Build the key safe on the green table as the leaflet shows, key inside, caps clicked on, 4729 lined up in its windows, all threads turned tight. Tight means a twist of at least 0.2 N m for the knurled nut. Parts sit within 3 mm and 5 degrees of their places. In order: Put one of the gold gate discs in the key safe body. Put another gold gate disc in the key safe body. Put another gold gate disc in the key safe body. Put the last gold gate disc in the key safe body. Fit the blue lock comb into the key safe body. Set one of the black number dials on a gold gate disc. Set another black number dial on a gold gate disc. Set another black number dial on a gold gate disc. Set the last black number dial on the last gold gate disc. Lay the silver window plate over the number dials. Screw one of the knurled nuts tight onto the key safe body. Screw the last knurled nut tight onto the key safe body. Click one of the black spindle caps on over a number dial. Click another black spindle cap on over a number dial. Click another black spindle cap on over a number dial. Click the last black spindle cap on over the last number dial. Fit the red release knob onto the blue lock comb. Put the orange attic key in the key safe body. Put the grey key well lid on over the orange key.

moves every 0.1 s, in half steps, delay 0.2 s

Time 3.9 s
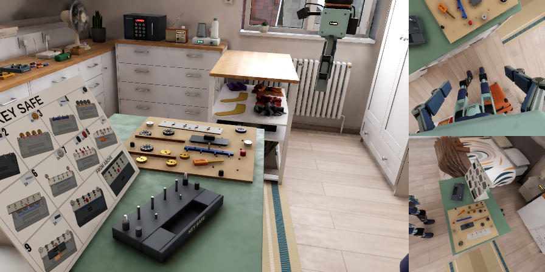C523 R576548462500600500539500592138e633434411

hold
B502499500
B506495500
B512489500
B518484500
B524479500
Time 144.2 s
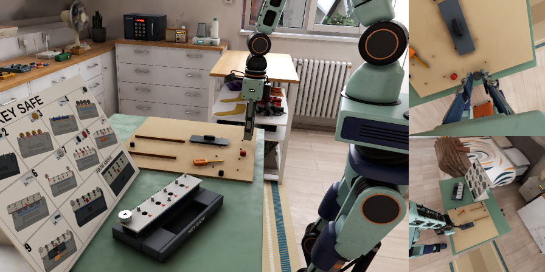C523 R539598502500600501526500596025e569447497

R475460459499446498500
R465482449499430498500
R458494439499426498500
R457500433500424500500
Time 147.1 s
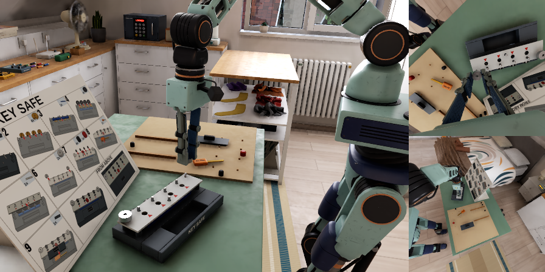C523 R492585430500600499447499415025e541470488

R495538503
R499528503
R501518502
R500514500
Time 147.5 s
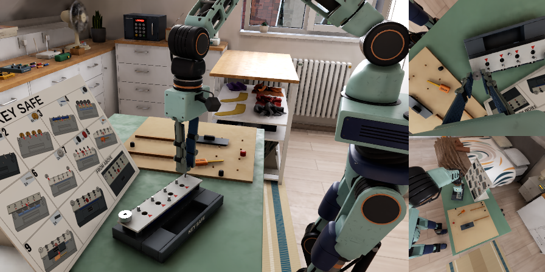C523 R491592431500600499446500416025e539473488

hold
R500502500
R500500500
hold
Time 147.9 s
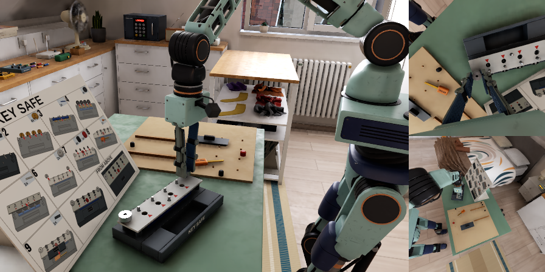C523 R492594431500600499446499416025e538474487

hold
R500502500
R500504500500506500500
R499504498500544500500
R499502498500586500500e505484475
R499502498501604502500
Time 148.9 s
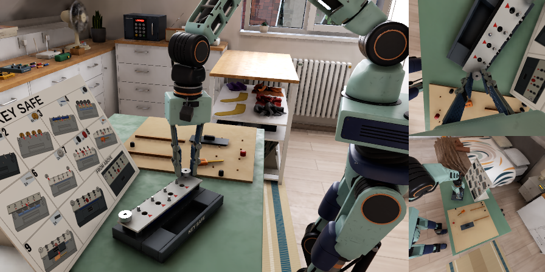C523 R492595431500600500404500473025e539470481

R498500497500608500500
R499500498500608500500
R499500498500608500500
R499500498500606500500
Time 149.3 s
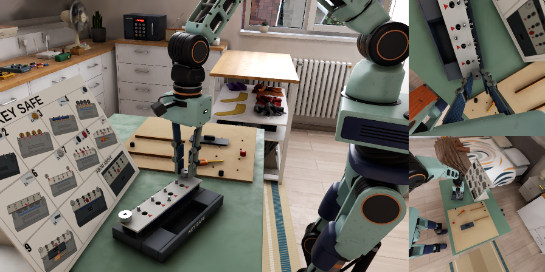C523 R491595431500600500420501559025e541466474

R499500498500606500500
R499500498500606500500
R499500498500608500500
R499498498500608500500
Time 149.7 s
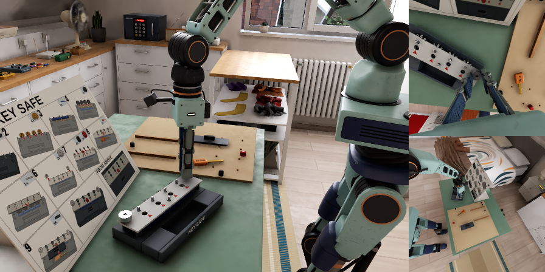C523 R491595431501600500477501597025e544463466

R501498497500608500500
R501498497500608500500e510494469
R501498497500608500500
R499498496500606500500
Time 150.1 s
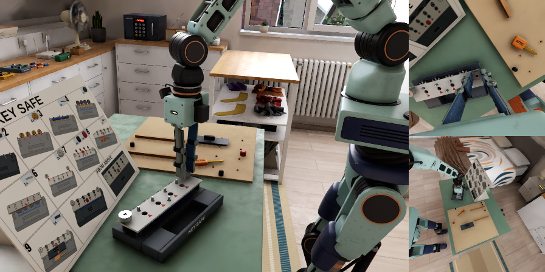C523 R491595431501600499563500578025e546462458

R499498496500606500500
R499498496500608500500
R499498496500608500500
R501498494500608500500
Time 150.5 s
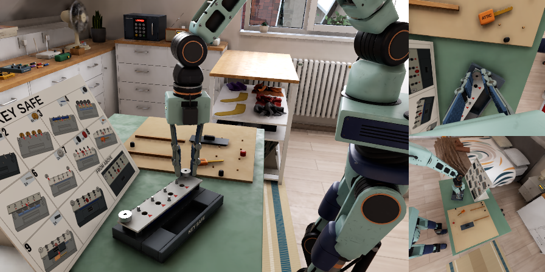C523 R491595431501600499598500519025e548461450

R501498494500600500500
R501498494500562500500
R499498496500522500500
hold
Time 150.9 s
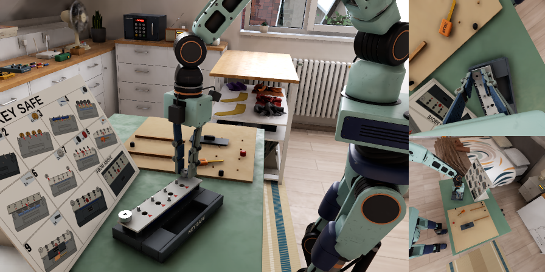C523 R491595432500600499579500439025e551461442

hold
R499498496498500501510
R499498496498500501508
hold
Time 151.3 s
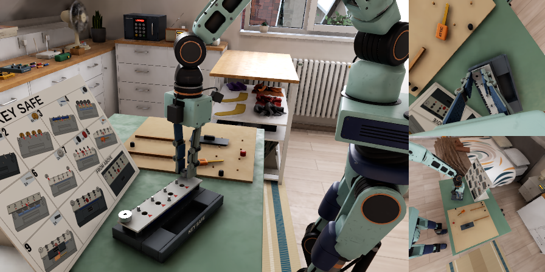C523 R491595431500600499576500435025e552462441

hold
R500500500502474499500
R502500499502428499500
R500502500500398500500e487498541
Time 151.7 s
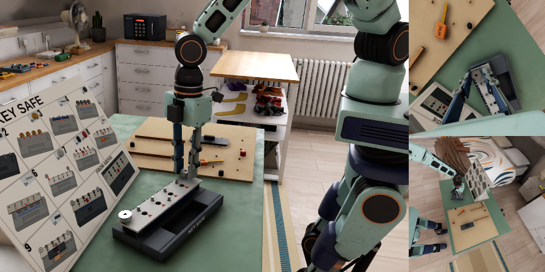C523 R491595431500600499577500437033e552461441

R498502501500388500500
R498500501500386500500
R500500500500388500500
R500500500500386500500
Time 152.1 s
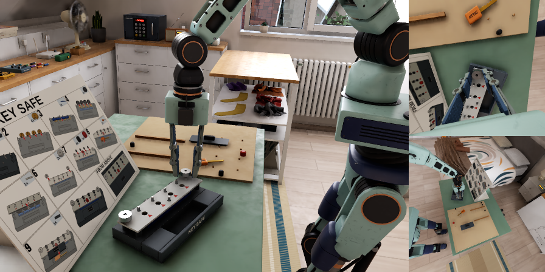C523 R491595431500600499600500495033e549461448

R500500500500388500500
R500500500500388500500
R501500502500388500500e485508546
R501500502500388500500
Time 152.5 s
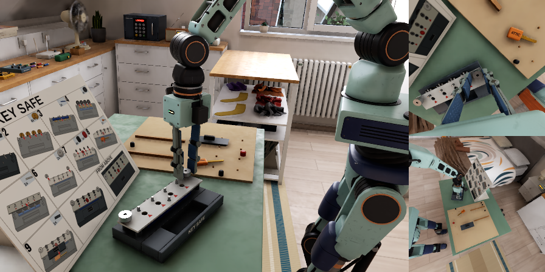C523 R491595431500600500562500579033e547461456

R499502503500388500500
R500502500502386499500
R500500500502386499500
R500500500500388500500
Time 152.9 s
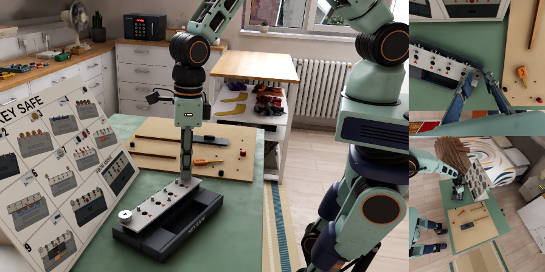C523 R491595431500600500482500598033e544463465

R500502500499388498500
R500500500500388500500
R498500501500386500500
R500500500502386499500
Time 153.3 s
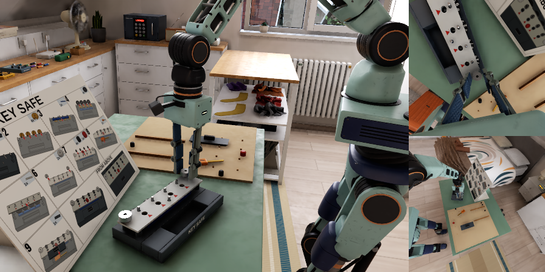C523 R491595431500600500415500552033e542466472

R501502502502388499500e487524541
R500502500500388500500
R500500500500388500500
R500500500500388500500
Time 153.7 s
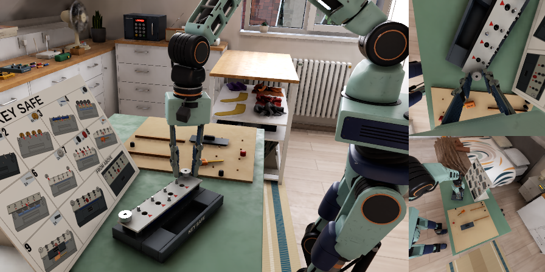C523 R491595431500600500405500470033e539470480

R500502500500388500500
R500502500500388500500
R500500500500386500500e491532533
R502500499500414500481
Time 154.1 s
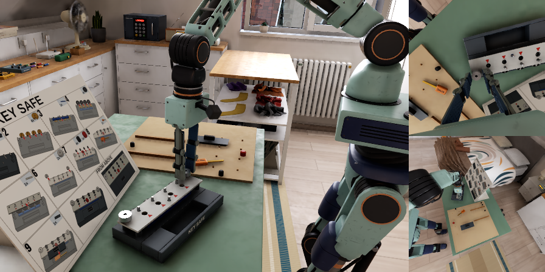C523 R491595431499600500459499409033e537475487

R500500500500458500500
R500500500
R499500498500500500500
hold
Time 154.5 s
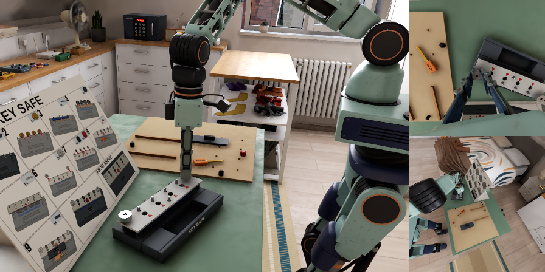C523 R491595431499600499508500400025e536480492

R500500500500500500500
R500500500500526500500
R499500498500570500500
R499500498500602500500
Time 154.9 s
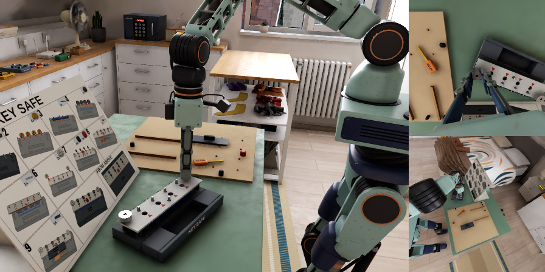C523 R491595431499600499506499400025e536480492

R499500498500612500500
R499500498500612500500e508476473
R501500497500614500500
R501498497498614501500
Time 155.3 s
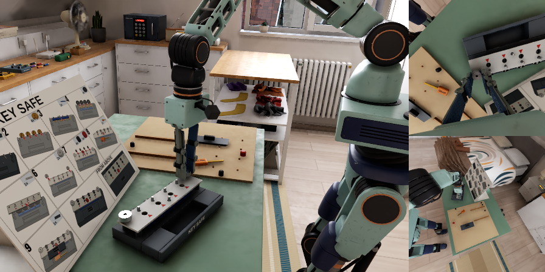C523 R491595431500600500437500422025e537475487

R501498497498614501500
R501498497500612500500
R499498496500612500500
R499498496501612502500
